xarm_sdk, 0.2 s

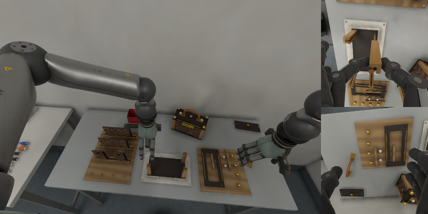R 393 -347 269, 1 1 -100, 0 100 1, 108, tips 0 -64 145, 23 62 147, 0 62 147, -23 62 147. L 461 87 216, 0 0 -100, 100 0 0, 11, tips 0 16 144, 23 -78 145, 0 -13 146, -23 -82 144. Base. Camera 134 5 829, 66 6 -75, 9 -100 0
right.set_servo_cartesian([392.7, -347.3, 269.1, 179.6, 0.4, -180.0])
right.set_gripper_position(726)
right.move_thumb(0.0, -63.7, 144.7)
right.move_index(23.0, 61.7, 146.6)
right.move_middle(0.0, 61.7, 146.6)
right.move_ring(-23.0, 61.7, 146.6)
left.set_servo_cartesian([461.3, 87.0, 216.3, -179.7, 0.0, 90.0])
left.set_gripper_position(77)
left.move_thumb(0.0, 16.4, 144.2)
left.move_index(23.0, -78.1, 145.2)
left.move_middle(0.0, -12.8, 145.8)
left.move_ring(-23.0, -81.7, 143.8)
base.move(0.0, 0.0, 0.0)

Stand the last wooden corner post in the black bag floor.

right.set_servo_cartesian([392.8, -347.4, 269.0, 179.7, 0.4, -180.0])
right.set_gripper_position(729)
right.move_thumb(0.0, -63.8, 144.6)
right.move_index(23.0, 62.1, 146.5)
right.move_middle(0.0, 62.1, 146.5)
right.move_ring(-23.0, 62.1, 146.5)
left.set_servo_cartesian([461.2, 86.8, 187.7, -179.7, 0.0, 90.0])
left.set_gripper_position(4)
left.move_thumb(0.0, -3.2, 135.4)
left.move_index(23.0, -77.7, 145.4)
left.move_middle(0.0, 16.2, 129.9)
left.move_ring(-23.0, -82.0, 143.7)
base.move(0.1, 0.2, 0.0)
